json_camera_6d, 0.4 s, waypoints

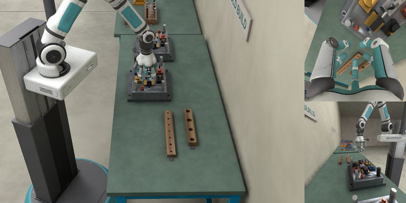R -32 -137 1913, -1 77 64, 97 16 -17, 47, tips 0 -32 147, 30 -10 147, 19 25 146, -18 25 146, -29 -10 146. Base. Camera 2164, 1 -77 -64
{"arm": {"position": [-0.032, -0.137, 1.913], "rotation": [0.232, -0.621, 0.749, 0.973, 0.157, -0.171], "gripper": 0.047, "thumb": [0.000, -0.032, 0.147], "index": [0.030, -0.010, 0.147], "middle": [0.019, 0.025, 0.146], "ring": [-0.018, 0.025, 0.146], "little": [-0.029, -0.010, 0.146]}, "base": [0.000, 0.000, 0.000]}

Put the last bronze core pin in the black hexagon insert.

{"arm": {"position": [-0.054, -0.117, 1.889], "rotation": [0.232, -0.619, 0.750, 0.973, 0.157, -0.171], "gripper": 0.047, "thumb": [0.000, -0.032, 0.147], "index": [0.030, -0.010, 0.147], "middle": [0.018, 0.025, 0.147], "ring": [-0.018, 0.025, 0.147], "little": [-0.029, -0.010, 0.146]}, "base": [0.000, 0.000, 0.000]}
